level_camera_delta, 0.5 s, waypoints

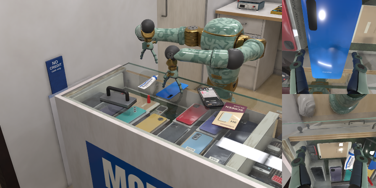R 14 580 1429, 0 100 0, 77 0 -63, 83, tips 0 -50 96, 0 49 97. L 115 644 1225, 0 100 0, -77 0 63, 83, tips 0 50 96, 0 -50 96. Camera 652, -2 48 88, 100 4 0

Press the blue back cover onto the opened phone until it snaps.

R500500500500500500500 L500501500500500500472t500486501i500517502
